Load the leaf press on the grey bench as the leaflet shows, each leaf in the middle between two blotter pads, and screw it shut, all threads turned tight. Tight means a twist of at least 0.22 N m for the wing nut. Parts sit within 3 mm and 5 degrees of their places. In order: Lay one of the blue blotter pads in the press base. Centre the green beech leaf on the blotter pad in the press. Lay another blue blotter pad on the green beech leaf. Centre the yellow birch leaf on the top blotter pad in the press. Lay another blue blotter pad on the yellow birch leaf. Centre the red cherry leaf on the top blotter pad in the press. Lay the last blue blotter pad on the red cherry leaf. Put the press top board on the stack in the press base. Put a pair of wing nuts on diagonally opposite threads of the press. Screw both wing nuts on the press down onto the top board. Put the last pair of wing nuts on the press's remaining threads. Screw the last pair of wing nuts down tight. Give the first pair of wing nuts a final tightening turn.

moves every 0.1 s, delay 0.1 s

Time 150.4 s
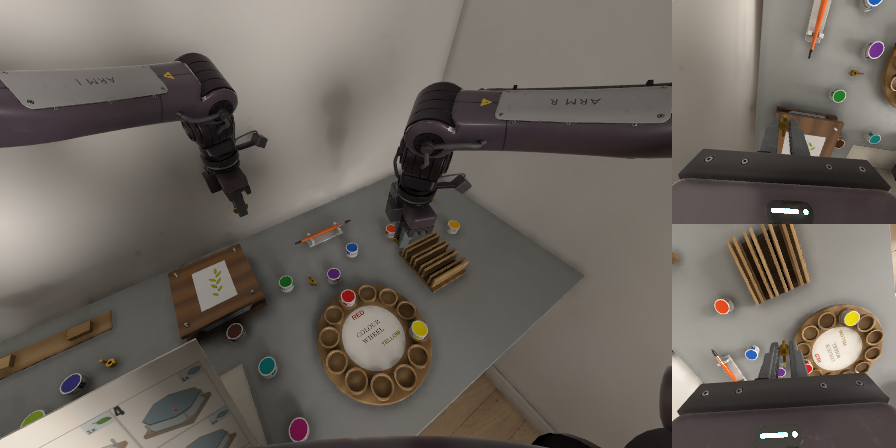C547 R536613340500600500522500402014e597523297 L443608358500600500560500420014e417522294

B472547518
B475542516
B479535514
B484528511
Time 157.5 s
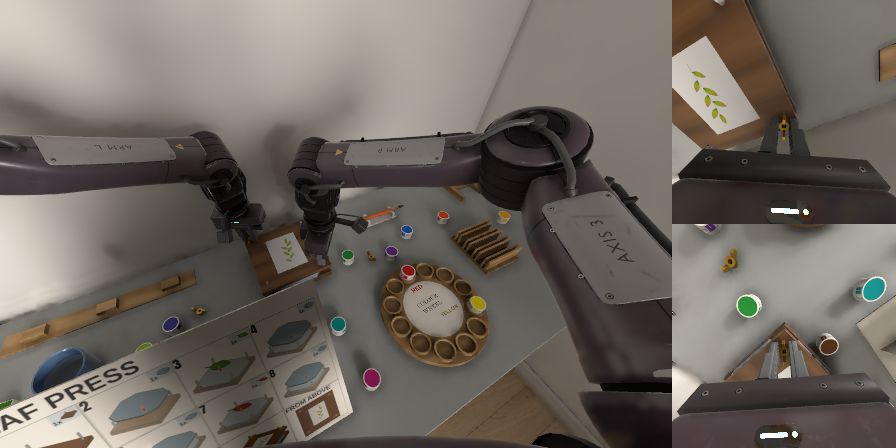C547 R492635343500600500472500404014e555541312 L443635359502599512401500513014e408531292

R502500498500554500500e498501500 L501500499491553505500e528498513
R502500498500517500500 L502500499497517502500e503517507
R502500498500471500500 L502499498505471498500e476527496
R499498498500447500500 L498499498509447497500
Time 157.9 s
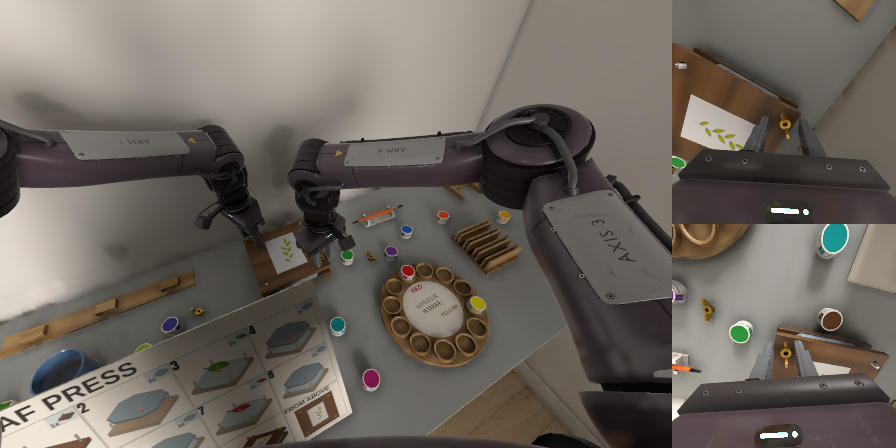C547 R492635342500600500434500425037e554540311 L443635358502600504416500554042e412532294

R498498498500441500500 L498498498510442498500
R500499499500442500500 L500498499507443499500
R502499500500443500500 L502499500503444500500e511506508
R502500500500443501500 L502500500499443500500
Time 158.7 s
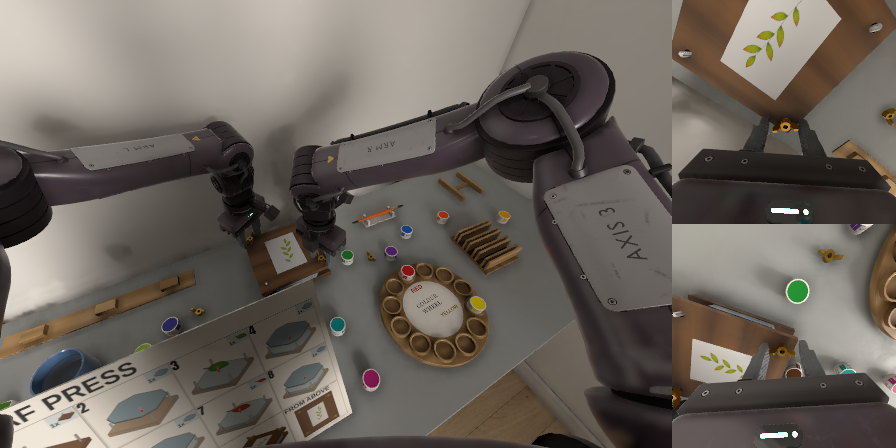C547 R491635342500600500586500449042e548528308 L443635358493600503462500408042e410541296

R500499499500441500460e492495497 L500498499500442495460e500505501
R501499499500442500460e498502500 L501499499500442498460e501503501
R502499500500442501460e500503501 L502499499500442499460e502502502
R502500499500459501500e500503501 L502499499500459500500
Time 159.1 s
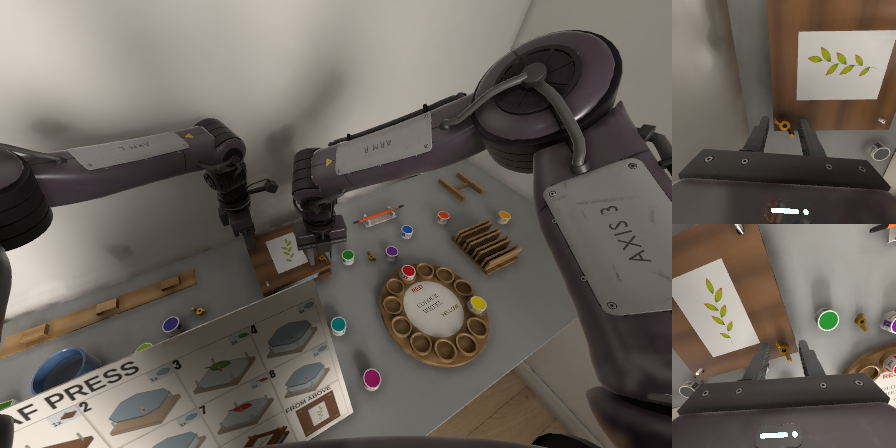C547 R492635343500600500597500524042e546524306 L443635358500600500537500407042e410542296

R501499499500483500500 L500499499500483500500
L500499498500496500467
R500499499500500500471
hold
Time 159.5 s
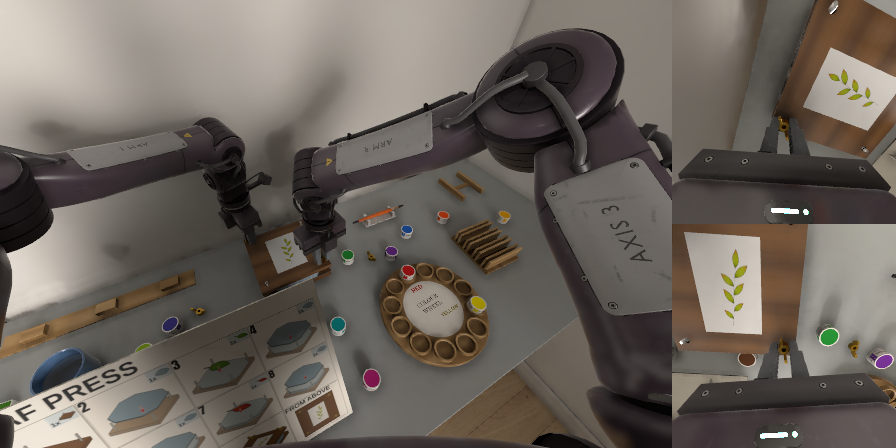C547 R491635343500600500581500558015e546524306 L443635358500600500569499427013e409543295

hold
hold
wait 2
R501500499500525500500e509518508 L500499499500525500500e506493502
R501500499500550500500 L500499499500550501500
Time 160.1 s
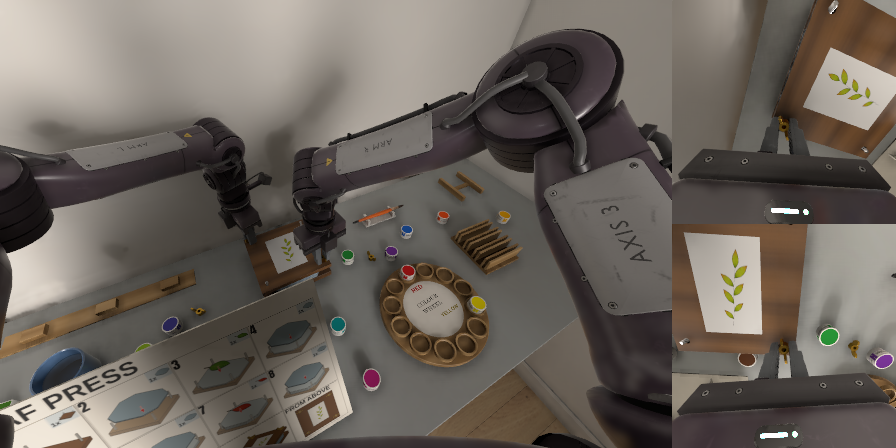C547 R491635343500600500584500554014e546524306 L443635358501600500565499424013e410543296

R502500499500558500500 L500499499500559502500
R502499499500559500500 L500499499501560503500
R502499499500560500500 L500499499502559507500e513485503
R502499499500559500500e503514503 L500499499504558511500e510487502
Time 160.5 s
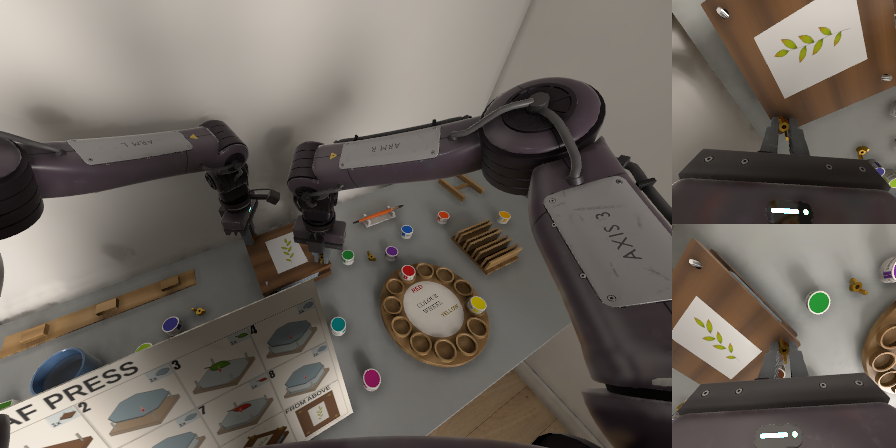C547 R491635343500600500595500470014e552534310 L443635358498600501483500402013e412538296

R502499499500559500500 L500499499506558510500e497497498
R502499499500559500500 L500499500506558506500
R502499499500559500500e502511502 L500499500503558503500
R503499499500559500500e499501500 L500499499501559501500
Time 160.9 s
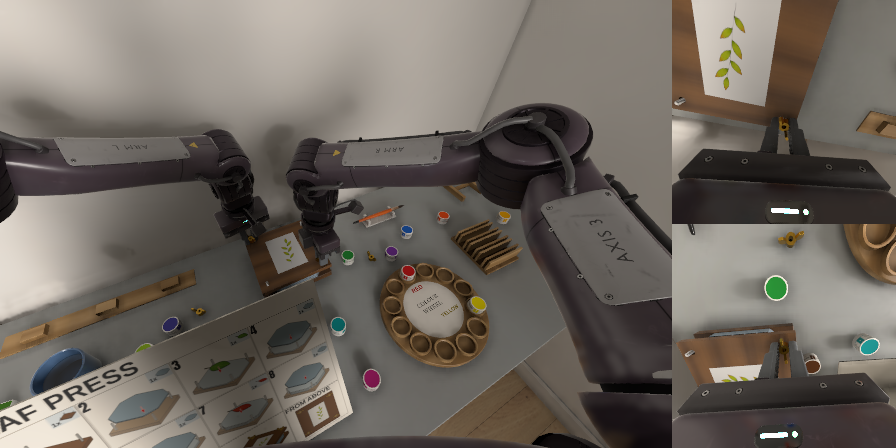C547 R491635343500600500536500407014e554540311 L443635358493599514413500451013e410534294

R503499498500559500500e499501500 L501499499496558500500
R503499498499559499528e497501500 L501499499492558501529
R503499498499558500500e496500500 L500499499491557504500e523496511
R503499498500552500500e497501500 L500499499492550505500e524502513
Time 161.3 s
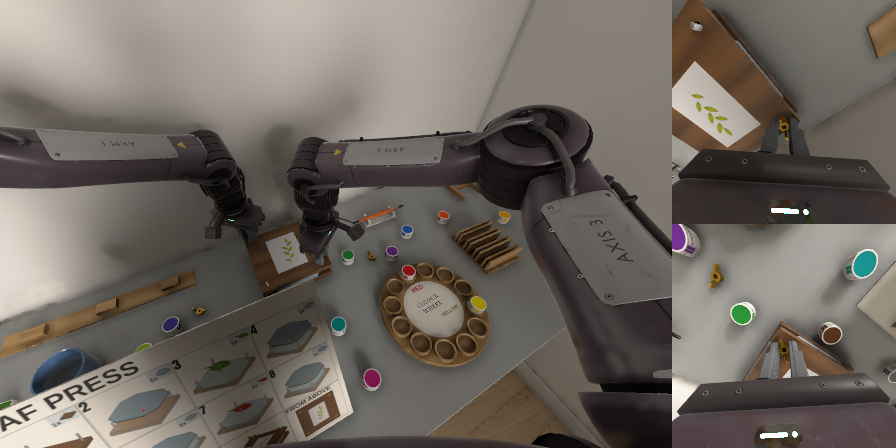C547 R491635343500600500450500414013e554540311 L443635358503600508407500537013e410529292

R502499498500512500500 L501499499498512501500e499518506
R500499498500467500500 L502499499505469497500
R499499498500446500500 L498499498509447497500
R499499498500441500500 L500498499510442498500
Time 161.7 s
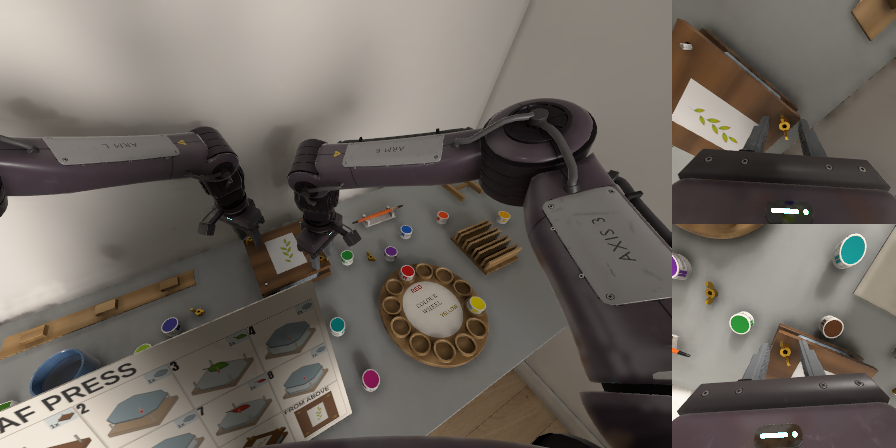C547 R491635343500600500443500418042e553539311 L442635358502600506410500544042e408534293

R501499499500441500500 L501499499507441499500
R502499500500441500500 L502499499503441500500
R502500500500441500500 L502499499498441499500e520511514
R501500499500441500500 L501500499496441497500e523507514
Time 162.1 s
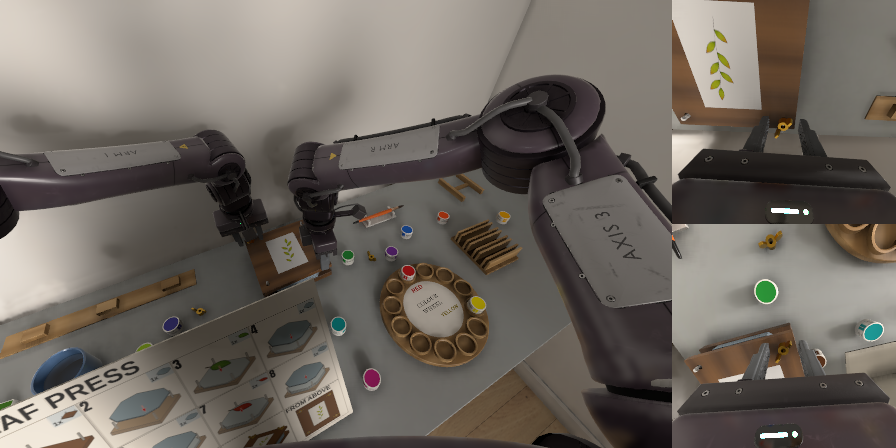C547 R492635343500600500529500404042e551533310 L443635358493599515409500458042e406539293

R501499499500441500500 L500499498495442493500e515506509
R501498498500441501500 L500498498495443490500e507508505
R500499498500441501500 L501499498498442491500e502506502
R500499499501442500460e495497498 L501500499500442495460e500504501
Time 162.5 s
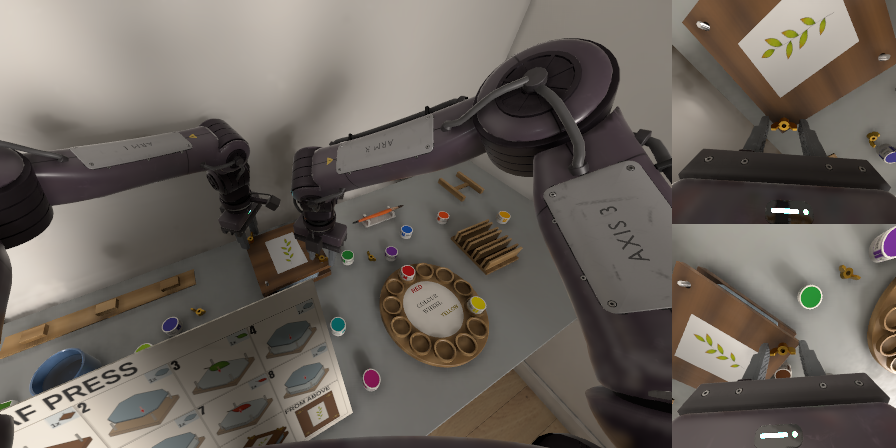C547 R492635343500600499597500474042e547526307 L443635358497600500487500401042e411542296

R501499499500442500460e499503501 L501499499500441498460e502502501
R502500500500444501460e500504502 L501499499500444500460e503502502
R502499499500463501500 L501498499500464501500
R501499498500486500500 L501498499500486500467
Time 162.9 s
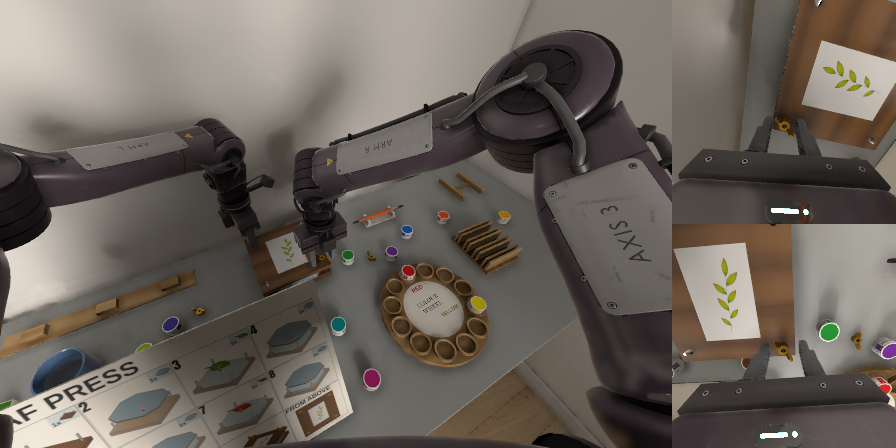C547 R492635343500600500584500554035e546524306 L443635358500600500564500423026e410542295

R500499499500498500473
hold
hold
hold
R501500500500525500500e509518508 L500499499500525500500
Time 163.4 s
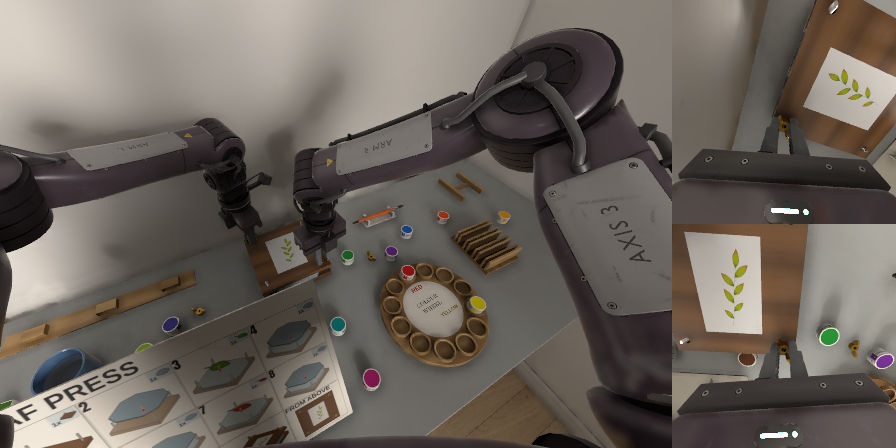C547 R491635343500600500581500558013e546524306 L443635358500600500569500427013e410543296

R501499500500550500500 L500499499500550500500
R501499499500559500500 L501499499500559501500
R501499499500559500500 L500499499500560503500e512486503
R502499499500559500500 L500499499502559508500
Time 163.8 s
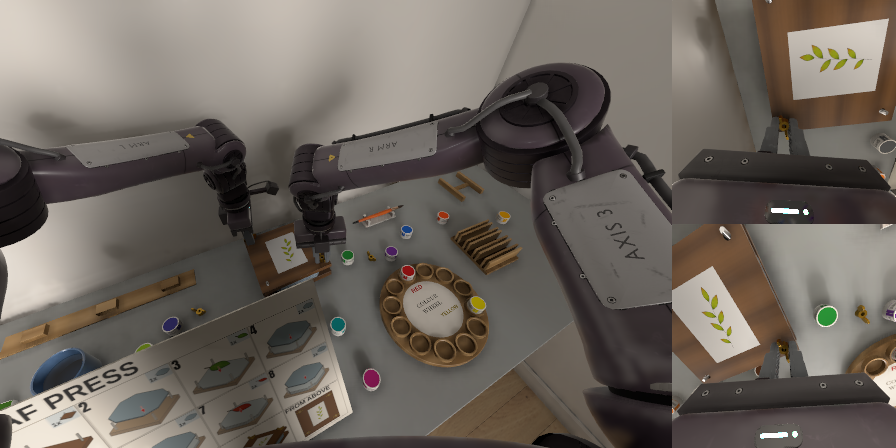C547 R491635343500600500600500503013e550531309 L443635358500600500517500401013e411540296

R502499499500559500500e503514503 L500499499504558511500e508489501
R502499498500559499500 L500499499506558510500e496497497
R502499498500559499500 L500499499505558506500
R503499498500559500500e502514503 L500499499503559503500
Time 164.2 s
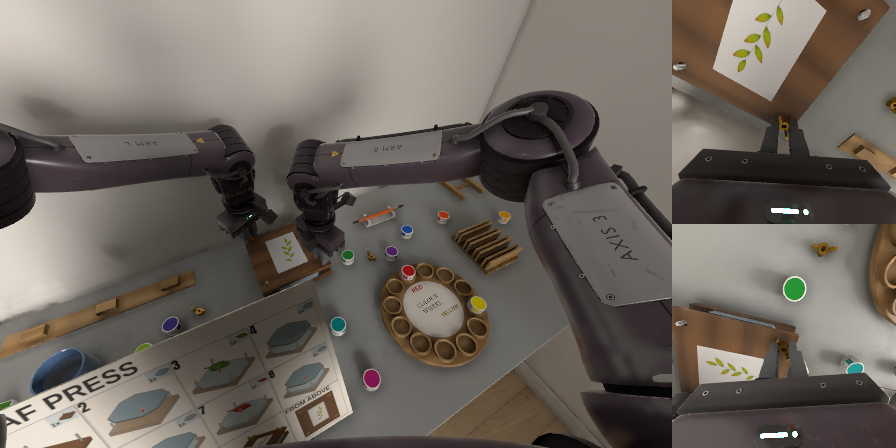C547 R491635343500600500573500431013e553538310 L443634358491599507442500418013e412534295

R503499498500559500500e499504501 L500499499500559501500
R503499498499559500500e497500500 L500499499496558500500
R503499498499559500529e497501500 L500499498492557501529
R503499498499558500500e497501500 L500499498490557504500
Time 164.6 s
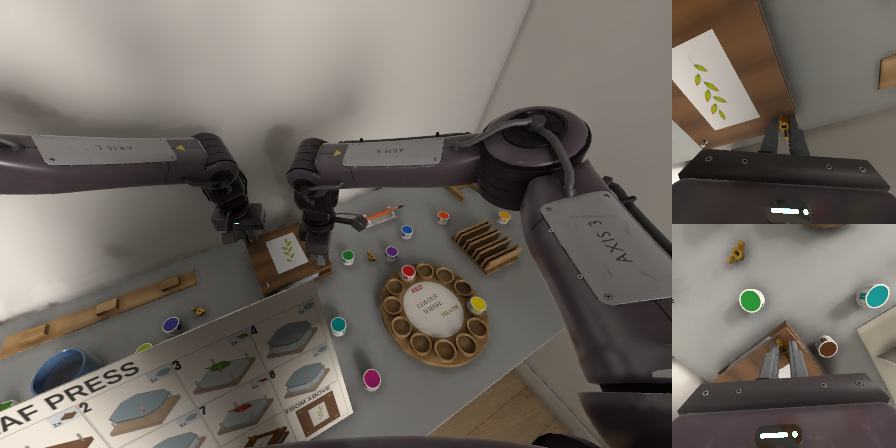C547 R491635343500600500480500402013e555541311 L443635358501599514400500505013e408530291

R503499497499551500500e497500500 L500499498491551505500e524504513
R503499497500512499500 L501499499498512501500e495522505
R500499498500467500500 L501499499506468497500e473528495
R498499498500445500500 L497500498509446497500
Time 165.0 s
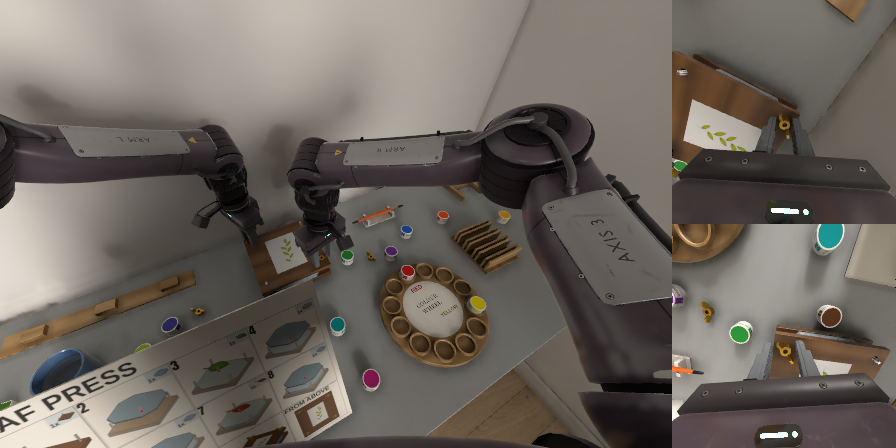C547 R491635343500600500429500430040e553539311 L443634358502600503419500559029e411531294

R499499498500441500500 L499499498509442498500
R501499499500441500500 L502499499507442500500
R503500499500441500500 L502499500503441500500e513508510
R503500500500441500500 L502499500499441499500
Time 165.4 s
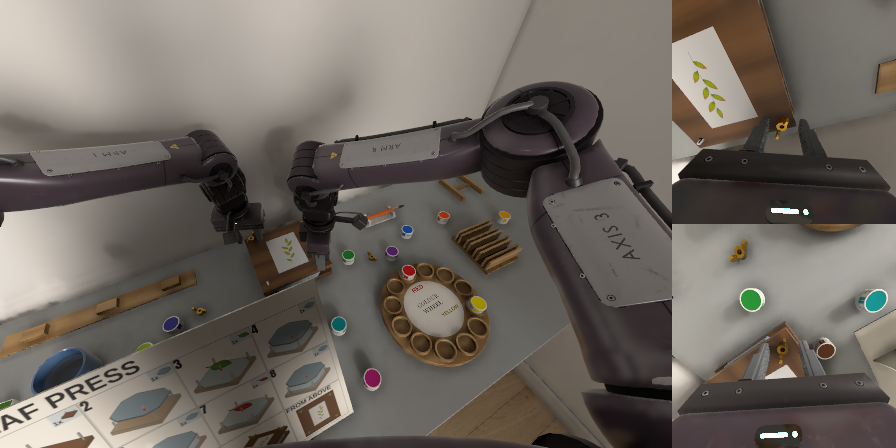C547 R492635343500600500507500400042e552534310 L443635358496599516402500479042e404539292

R501499499500441500500 L501499499496441497500e522505513
R500499498500441500500 L500500497495442493500e516504509
R500499499500441500500 L500498498496443490500e506505504
R500499499500442501500e493494497 L501499498498442491500e502507502
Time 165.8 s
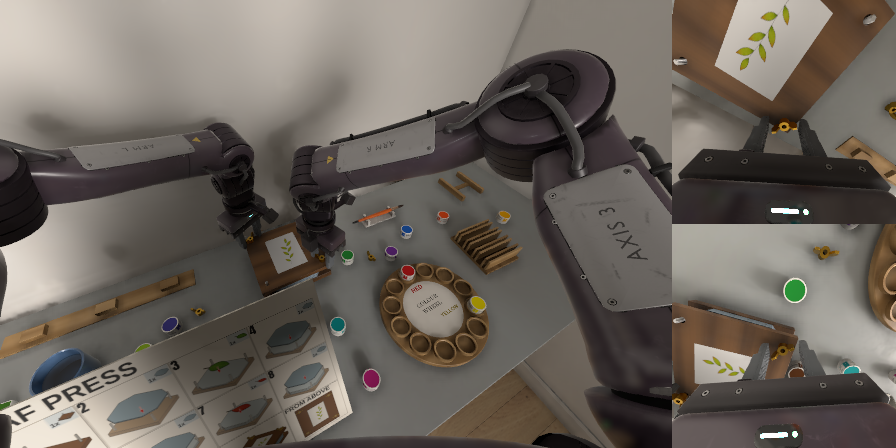C547 R491635343500600500583500444042e547527307 L442634358492600505455501410042e410541295

R501499499500442501460e497499499 L501499499499441495460e500506502
R502499499500441500460e498501500 L501499499500441498460e503502502
R501499499500444500460e497501500 L502499499500444500460
R501499498500464500500 L501499499500464500500
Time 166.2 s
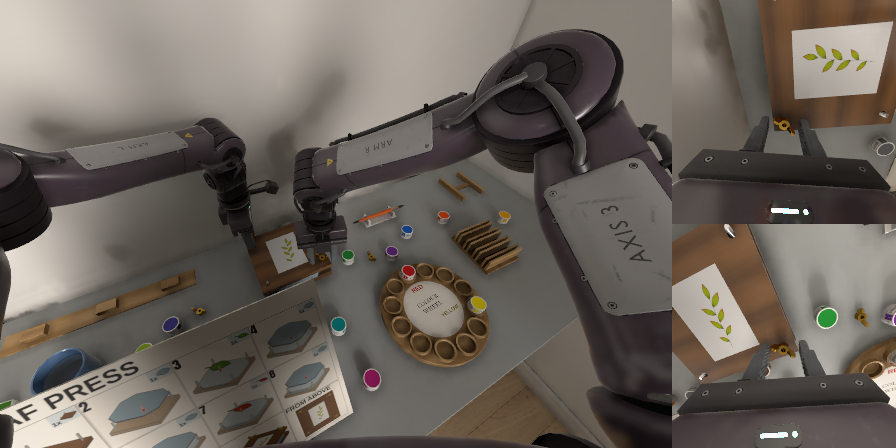C547 R492635343500600500596500529042e546524306 L443635358500600500542500409042e410542295

R501499499500486500500 L500499498500487500500
R501499499500497500469 L500499498500498500469
hold
hold
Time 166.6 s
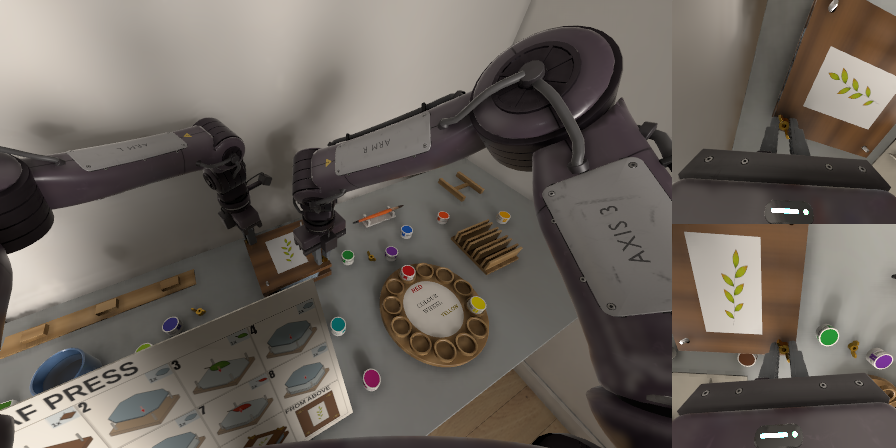C547 R492635343500600500581500559013e545524305 L443635358500600500568499427013e409543295

hold
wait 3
R501500499500525500500e510518508 L501499499500525500500
R501500499500550500500 L501499499500550500500e508488502
R501500499500559500500 L501499499500558501500
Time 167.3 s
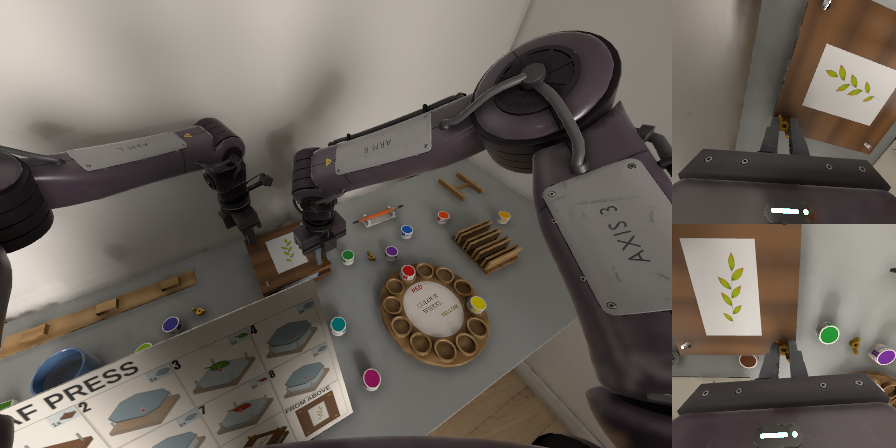C547 R492635343500600500589500546013e547526307 L443635358500600500557500418013e410543296

R501500499500559500500 L501499499500559503500
R501499499500559500500 L500499499502558507500
R502499499500559500500e504515504 L500499499504558511500
R502499499500559500500 L500499499505558510500e500490497
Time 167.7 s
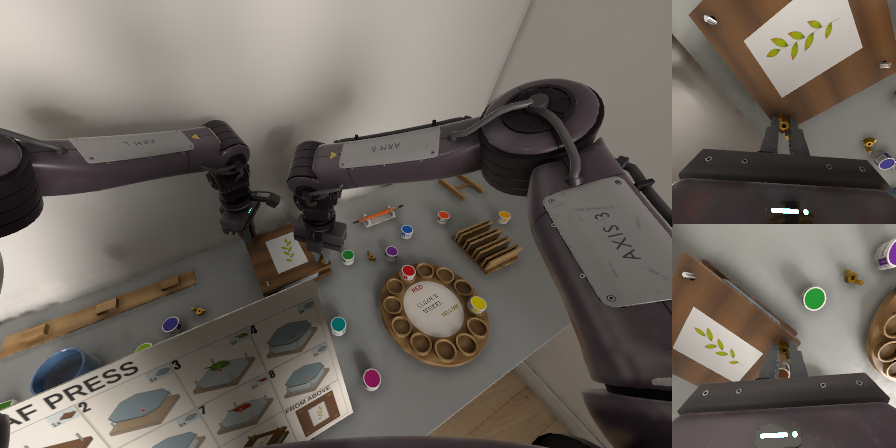C547 R491635343500600499591500459013e552535310 L443635358496600502472501404013e413536296

R502499499500559500500 L500499499505558506500e488497493
R502499499500558499500e502512502 L500499499503557502500
R502499499500557499500e499507501 L500499498500556501500e488497493
R502499499500557500500e498501500 L501499498496557500500
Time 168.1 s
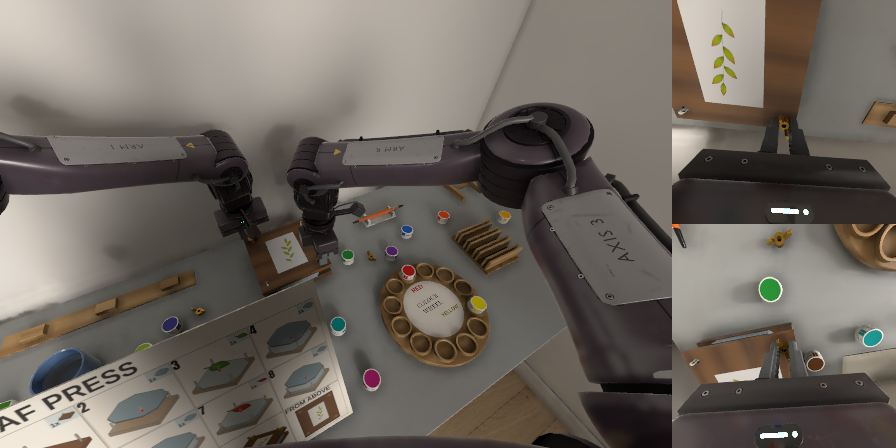C547 R491635343500600500536500407013e554540311 L443634358493599514413500451013e409532292

R503499498500558500529e496499500 L500499498492557501529
R503499498500558499500e496500500 L500499498491557503500
R503499498500554499500e496500500 L500499498491553505500e527498513
R501499498500517500500 L501499498497516502500e503517507
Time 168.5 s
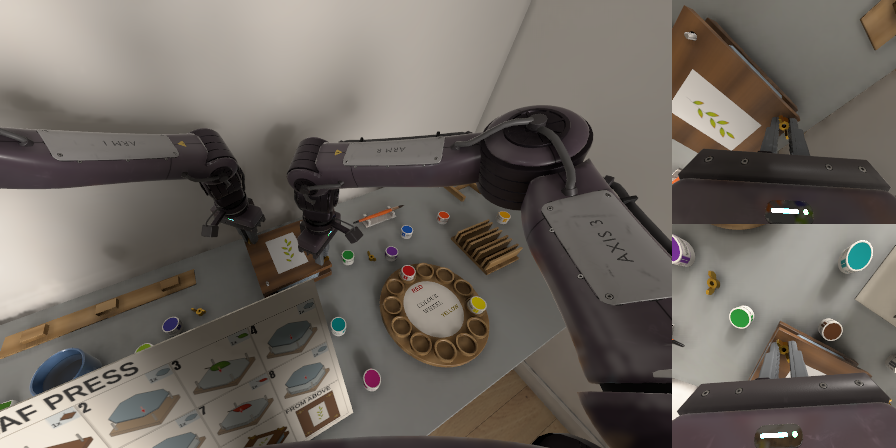C547 R492635343500600500442500418018e554541311 L443635358503600506411500545013e411529293

R499499499500471500500 L501499499504471498500e477526496
R499499499500447500500 L497499499509448497500
R499499498500441500500 L499499499510442498500
R501500498500441500500 L501499499507442499500
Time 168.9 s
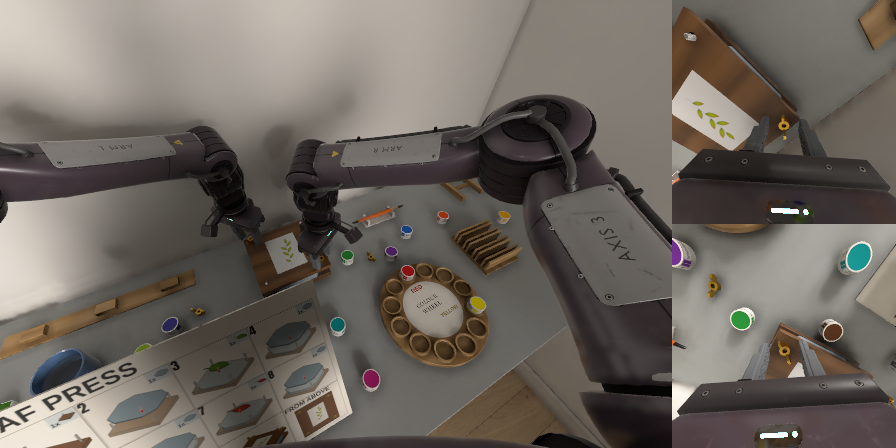C547 R492635343500600500461500408042e553537310 L443635358502599510403499525042e406536292

R502499499500441501500 L502499499503442500500e511510509
R502499500500441501500 L502499499499441499500e520505513
R502500500500441500500 L501499499496441497500e522504513
R501500499500441500500 L500499498495442494500e517506510
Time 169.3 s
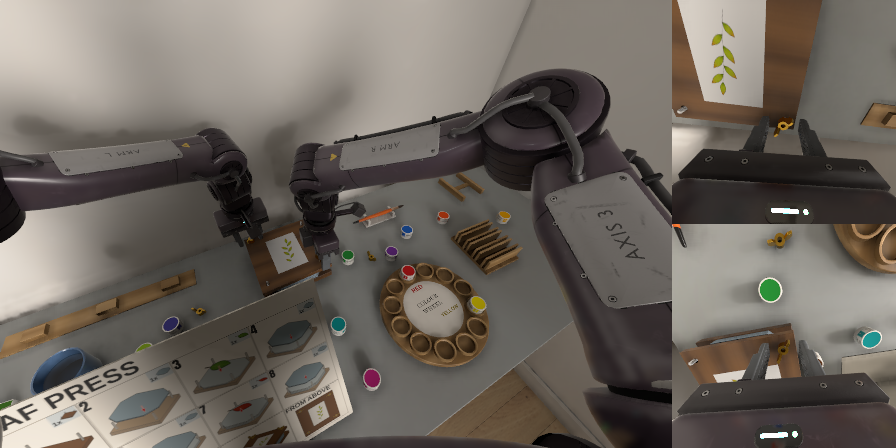C547 R492635343500600500537500407042e550531309 L443635358492599514413500450042e407540294

R500499498500441500500 L501499498495442490500e508505505
R500498498500441500500e491492496 L501499498498442491500
R501499499500442500460e495498498 L500499499500442495460e500506501
R501500499500441500460e498502500 L501499499500441498460e503501502
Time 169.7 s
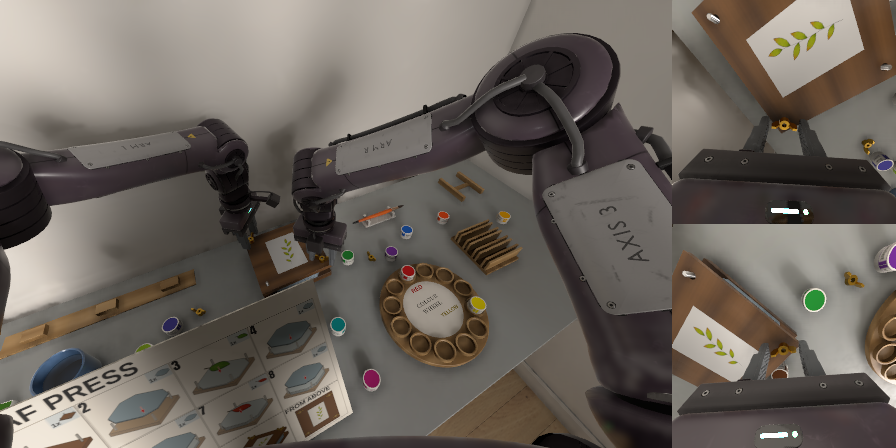C547 R491635343500600500598500483042e546525306 L443635358498600500496500400042e410542295

R501499499500443501460e500503501 L502498499500443500460e504500502
R502499499500462501500e501504502 L502499499500461500500
R501499499500485500500
R500499499500497500469 L500499499500497500468
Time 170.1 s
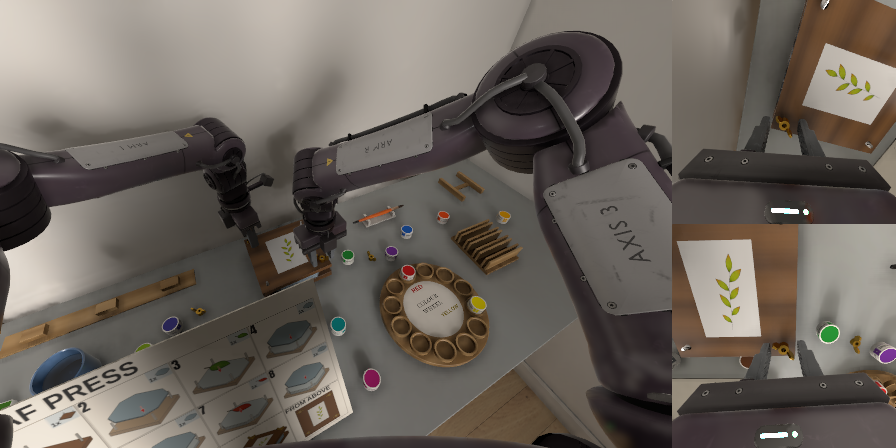C547 R492635343500600500583500556030e546525306 L443634358500600500566500425032e410542295

hold
hold
hold
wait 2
R501500499501525500500e509517507 L500499499500525500500e506494502
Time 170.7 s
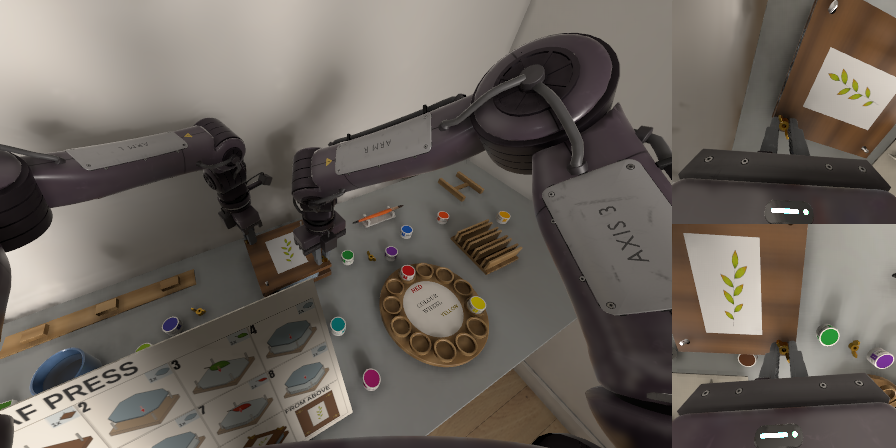C547 R491635343500600499581500558013e546525306 L443635358500600500569500427013e410543296

R501500499501550500500 L500499499500550500500
R501500499500558500500 L500499499500559501500
R501500499500559500500 L500499499500560503500e512486503
R502500499500559500500 L499499499502559508500
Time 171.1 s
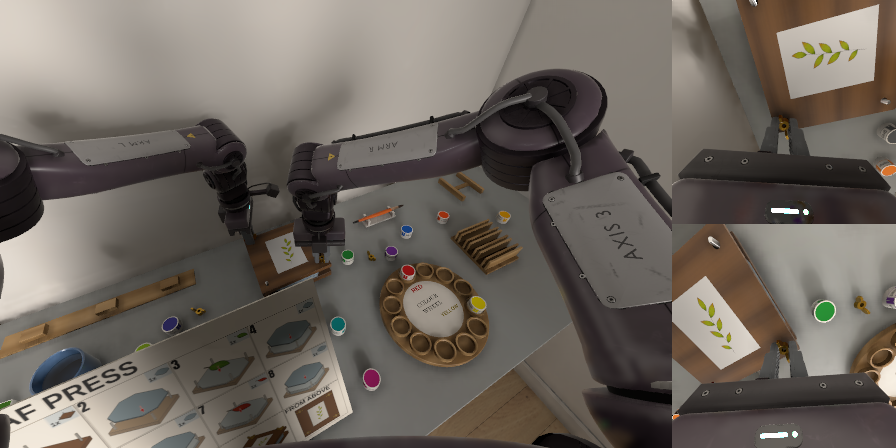C547 R491635343500600500600500492013e550532309 L443634358500600500505500400013e411539296

R502500499500559500500e504514504 L499499499504558511500e508491501
R502500499500559500500 L499499499506558510500e495498497
R502499499500559500500 L499499499506558506500
R502499499500559500500e502511502 L500499499503558503500
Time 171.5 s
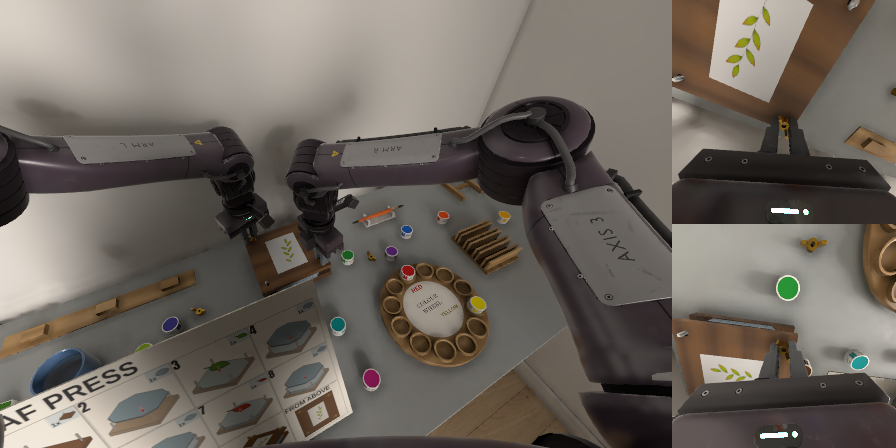C547 R491635343500600500556500417013e553538311 L443635358491599511426501433013e412534295

R502499499500559500500e498501500 L500499499500558501500
R502499499500560500500e499501500 L500499499496559500500
R502499499500559500529e498504501 L500499498492558501529
R502499499500558500500e497500500 L500499498490557504500e522498511
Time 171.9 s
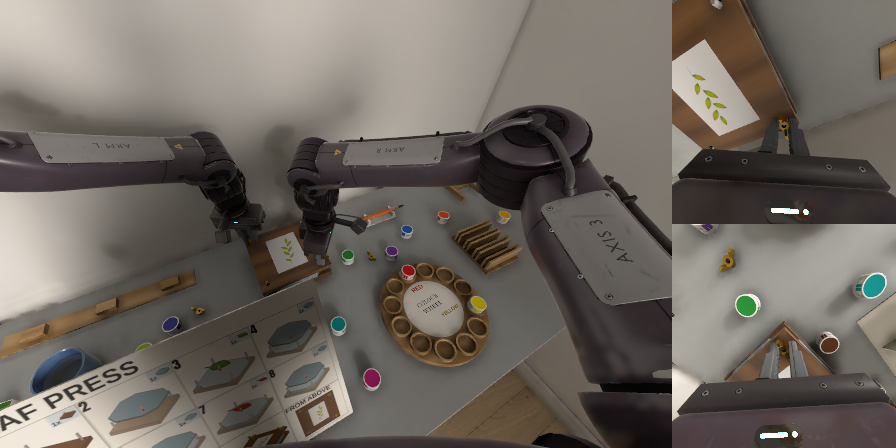C547 R491635343500600500469500405013e554540311 L443634358502599512401500516013e408530291

R502499498500551500500e497500500 L500499499491550505500e523505513
R502499498500512500500 L501499499498512501500e497521505
R501499499500467500500 L501499499506468497500e473530495
R500499498500446500500 L498500498509447497500
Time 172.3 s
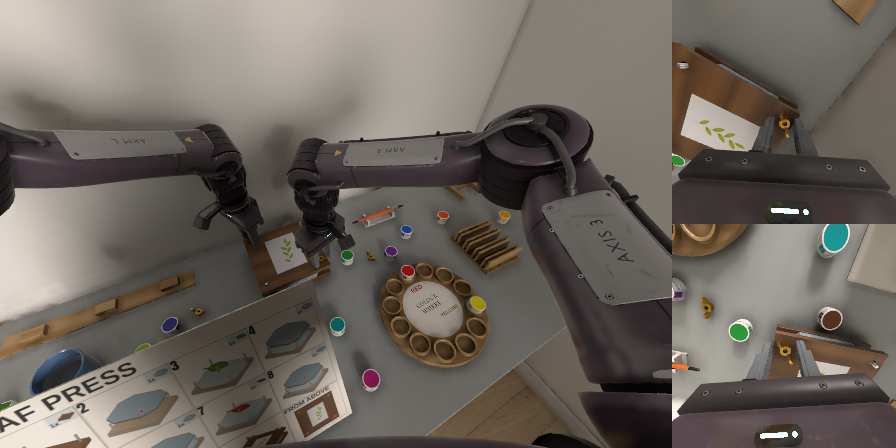C547 R491635343500600500429500430034e554540311 L443634358502600503419500559027e411532294

R499499498500442500500 L499499499509443498500
R501500499500442500500 L501499499507443500500
R502499500500443500500 L502499499503443501500e512507509
R502499500500443500500 L502499499499443499500
